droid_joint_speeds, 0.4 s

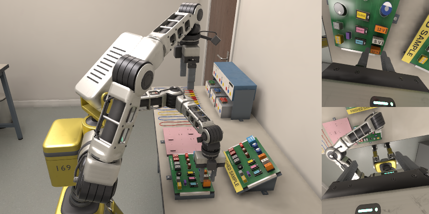R joints 160 -13 -130 48 -8 110 -132, 338 52 476, 0 0 -100, 0 -100 0, 110. L joints 90 17 -95 91 89 -84 -18, 437 17 62, 0 0 -100, 100 -5 0, 34. Torso joints 414. Base. Camera 149 -753 793, 11 88 -46, 99 -12 1

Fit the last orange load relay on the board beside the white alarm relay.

[0.00, 0.00, 0.00, 0.00, 0.00, 0.00, 0.00, 0.00, 0.30, 0.03, 0.19, 0.08, 0.29, -0.27, 0.05, 0.34, 0.000, 0.000, 0.000, 0.000]
